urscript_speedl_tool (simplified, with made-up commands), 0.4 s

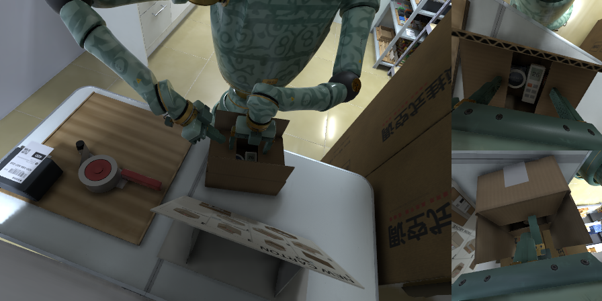R 51 560 423, 76 65 -6, 7 0 100, 0. L 147 612 434, 0 100 0, 100 0 -8, 100. Base. Camera 723, 10 82 56, 99 -12 0

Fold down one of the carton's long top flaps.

right: speedl(in_tool([-0.126, -0.167, -0.047, 0.00, -0.07, 0.01]), a=5)
right: rq_move(255)
left: speedl(in_tool([0.000, 0.000, 0.000, 0.00, 0.00, 0.00]), a=5)
left: rq_move(24)
set_base([0.000, 0.000, 0.000])
